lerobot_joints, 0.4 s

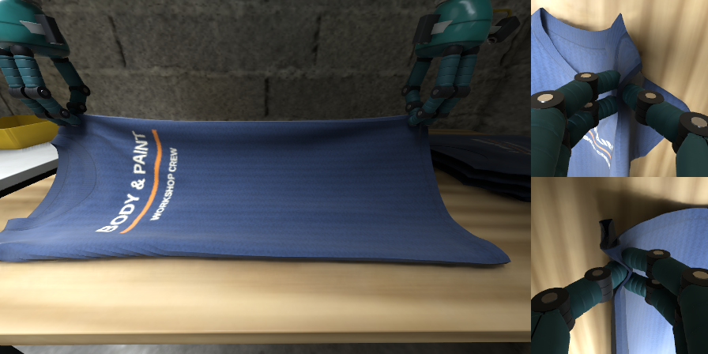R joints 83 67 -47 97 88 -102 -133, 518 -265 149, 0 0 -100, -100 -1 0, 0, tips 0 -3 145, 12 10 146, -12 10 146. L joints 76 73 -40 93 -93 103 37, 517 343 148, 0 0 -100, 100 1 0, 0, tips 0 11 146, 12 -7 147, -12 -6 146. Torso joints 435. Base. Head 0 28. Camera 195 0 199, 88 0 -47, 0 -100 0
{"right_j1.pos": 83.5, "right_j2.pos": 66.6, "right_j3.pos": -47.5, "right_j4.pos": 96.7, "right_j5.pos": 87.6, "right_j6.pos": -102.1, "right_j7.pos": -133.0, "right_grip.pos": 0, "right_thumb_x.pos": 0.0, "right_thumb_y.pos": -2.8, "right_thumb_z.pos": 144.6, "right_index_x.pos": 11.5, "right_index_y.pos": 9.8, "right_index_z.pos": 145.9, "right_middle_x.pos": -11.5, "right_middle_y.pos": 9.9, "right_middle_z.pos": 146.3, "left_j1.pos": 75.9, "left_j2.pos": 73.2, "left_j3.pos": -40.3, "left_j4.pos": 93.4, "left_j5.pos": -93.0, "left_j6.pos": 102.8, "left_j7.pos": 36.5, "left_grip.pos": 0, "left_thumb_x.pos": 0.0, "left_thumb_y.pos": 10.5, "left_thumb_z.pos": 145.9, "left_index_x.pos": 11.5, "left_index_y.pos": -6.8, "left_index_z.pos": 147.0, "left_middle_x.pos": -11.5, "left_middle_y.pos": -6.1, "left_middle_z.pos": 146.4, "t1.pos": 434.8, "forward.pos": 0.0, "left.pos": 0.0, "turn_left.pos": 0.0, "pan.pos": 0.1, "tilt.pos": 28.0}

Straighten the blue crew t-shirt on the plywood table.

{"right_j1.pos": 87.6, "right_j2.pos": 72.8, "right_j3.pos": -49.0, "right_j4.pos": 103.9, "right_j5.pos": 94.9, "right_j6.pos": -103.1, "right_j7.pos": -128.5, "right_grip.pos": 0, "right_thumb_x.pos": 0.0, "right_thumb_y.pos": 19.3, "right_thumb_z.pos": 130.8, "right_index_x.pos": 11.5, "right_index_y.pos": -7.2, "right_index_z.pos": 137.9, "right_middle_x.pos": -11.5, "right_middle_y.pos": -8.3, "right_middle_z.pos": 138.0, "left_j1.pos": 79.0, "left_j2.pos": 80.2, "left_j3.pos": -41.7, "left_j4.pos": 100.4, "left_j5.pos": -85.5, "left_j6.pos": 103.4, "left_j7.pos": 40.3, "left_grip.pos": 0, "left_thumb_x.pos": 0.0, "left_thumb_y.pos": -15.0, "left_thumb_z.pos": 131.2, "left_index_x.pos": 11.5, "left_index_y.pos": 13.6, "left_index_z.pos": 136.7, "left_middle_x.pos": -11.5, "left_middle_y.pos": 13.1, "left_middle_z.pos": 136.7, "t1.pos": 435.2, "forward.pos": -0.2, "left.pos": -0.1, "turn_left.pos": 0.0, "pan.pos": 0.1, "tilt.pos": 28.0}
